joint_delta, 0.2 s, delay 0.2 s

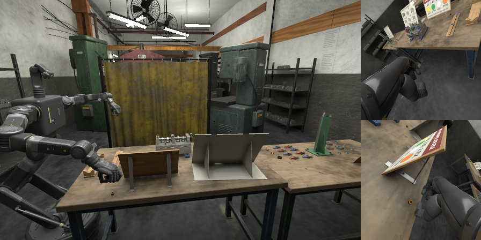R joints 77 67 -85 66 90 -42 -2, 562 -533 70, -1 0 -100, 100 -1 -1, 12, tips 17 28 106, 17 66 108, 6 43 74, -10 40 66, -22 39 60. L joints 43 88 -34 113 103 -57 -19, 413 360 204, 5 -5 -100, -77 63 -7, 12, tips 17 -28 107, 18 -66 108, 6 -43 74, -10 -40 66, -22 -39 60. Torso joints 288. Base. Camera 802 -1319 590, 14 96 -26, 99 -14 -1

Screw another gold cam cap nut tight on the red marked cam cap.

R451479503469512549482500t500501500i500499499m500500500r500500500l500499500 L500500500500500500500501t500500500i500500500m500499499l500500500 B500500500
